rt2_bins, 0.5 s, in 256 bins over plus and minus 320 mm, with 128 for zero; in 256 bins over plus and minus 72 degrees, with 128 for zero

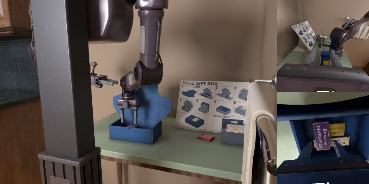R 399 40 866, 0 0 -100, 3 -100 0, 64. L 469 166 1058, 3 -98 -17, -100 -3 0, 44. Base. Camera -649 -485 1226, 90 40 -17, 40 -92 -3

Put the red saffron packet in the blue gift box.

0 121 81 140 128 128 163 80 128 128 128 128 128 128 153 128 128 128
